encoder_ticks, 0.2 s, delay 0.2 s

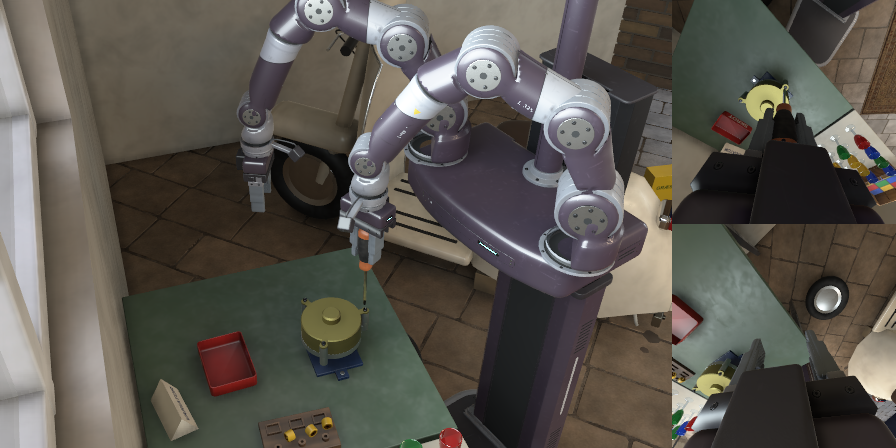R joints 41 30 26 101 0 23 0, 341 -431 202, 0 0 -100, -66 -75 0, 60. L joints -51 18 34 95 1 33 -113, 295 -105 256, 0 -1 -100, -29 96 -1, 30. Torso joints 841. Base. Camera 979 790 1246, -44 -64 -63, -83 56 0
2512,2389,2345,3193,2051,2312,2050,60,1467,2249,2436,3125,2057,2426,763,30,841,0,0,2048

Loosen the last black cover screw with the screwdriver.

2511,2388,2345,3194,2051,2312,2050,60,1468,2252,2442,3127,2061,2418,201,20,841,0,0,2048
